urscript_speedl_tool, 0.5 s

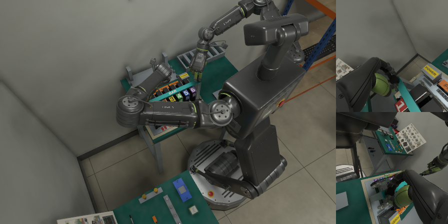R 144 966 816, 1 100 -1, -37 0 -93, 19, tips 14 29 124, 24 62 125, 6 62 125, -10 42 56, -22 42 51. L -143 968 664, 1 100 1, 95 -1 31, 19, tips 15 -28 124, 23 -63 125, 6 -61 124, -10 -43 56, -22 -42 51. Base. Camera 1136, -2 85 53, 100 2 0

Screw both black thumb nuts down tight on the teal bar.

speedl(in_tool([0.000, 0.001, -0.001, 0.00, 0.00, 0.35]), a=5) # right
rq_move(245) # right
set_thumb([0.000, 0.000, 0.000]) # right
set_index([0.000, 0.000, 0.000]) # right
set_middle([0.000, 0.000, 0.000]) # right
set_ring([0.000, 0.000, 0.000]) # right
set_little([0.000, 0.000, 0.000]) # right
speedl(in_tool([0.001, 0.001, 0.000, 0.00, 0.00, 0.36]), a=5) # left
rq_move(245) # left
set_thumb([0.000, 0.000, 0.000]) # left
set_index([0.000, 0.003, -0.002]) # left
set_middle([0.000, 0.000, 0.000]) # left
set_ring([0.000, 0.000, 0.000]) # left
set_little([0.000, 0.000, 0.000]) # left
set_base([0.000, 0.000, 0.000])
